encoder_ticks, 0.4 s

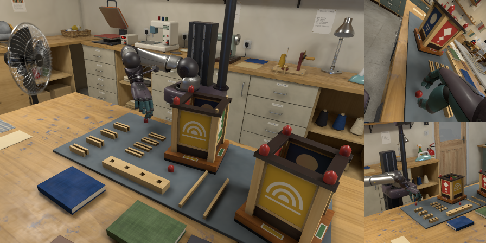R joints 80 84 102 122 -66 61 -20, 418 -1 51, 0 1 -100, 50 87 0, 31, tips 15 24 125, 23 69 125, 6 70 126, -10 40 66, -21 39 59. Torso joints 615. Base. Camera 1188 608 493, -79 -44 -44, -50 86 5
2962,3001,3204,3433,1292,2743,1822,31,15,24,125,23,69,125,6,70,126,-10,40,66,-21,39,59,615,0,0,2048

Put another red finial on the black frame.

2962,3004,3195,3436,1285,2736,1822,31,15,24,125,23,69,125,6,70,126,-10,40,66,-21,39,59,615,0,0,2048
